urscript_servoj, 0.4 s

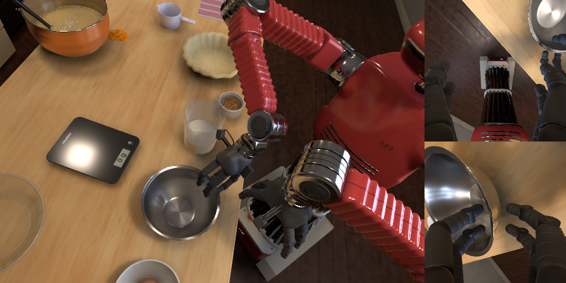R joints -57 147 64 113 -105 66 84, 576 -124 78, 52 0 -85, -85 0 -52, 32, tips 18 -24 146, 18 24 146, -18 24 146, -18 -24 146. L joints 112 15 -82 74 -77 106 -27, 549 39 197, 0 0 -100, 0 -100 0, 126, tips 18 74 147, 18 -74 147, -18 -74 147, -18 74 147. Torso joints 382. Camera 839 71 784, -41 -37 -83, -82 55 16
servoj([-0.9919, 2.5594, 1.1168, 1.9757, -1.8312, 1.1485, 1.4653]) # right
rq_move(189) # right
set_thumb([0.018, -0.024, 0.146]) # right
set_index([0.018, 0.024, 0.146]) # right
set_middle([-0.018, 0.024, 0.146]) # right
set_ring([-0.018, -0.024, 0.146]) # right
servoj([1.9540, 0.2568, -1.4352, 1.2979, -1.3459, 1.8441, -0.4793]) # left
rq_move(0) # left
set_thumb([0.018, 0.074, 0.147]) # left
set_index([0.018, -0.074, 0.147]) # left
set_middle([-0.018, -0.074, 0.147]) # left
set_ring([-0.018, 0.074, 0.147]) # left
set_torso([0.382])

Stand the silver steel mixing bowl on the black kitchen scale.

servoj([-1.0501, 2.5570, 1.1333, 1.9598, -1.8778, 1.1482, 1.4601]) # right
rq_move(214) # right
set_thumb([0.018, -0.018, 0.146]) # right
set_index([0.018, 0.018, 0.146]) # right
set_middle([-0.018, 0.018, 0.146]) # right
set_ring([-0.018, -0.018, 0.146]) # right
servoj([1.9550, 0.2571, -1.4346, 1.2982, -1.3449, 1.8450, -0.4790]) # left
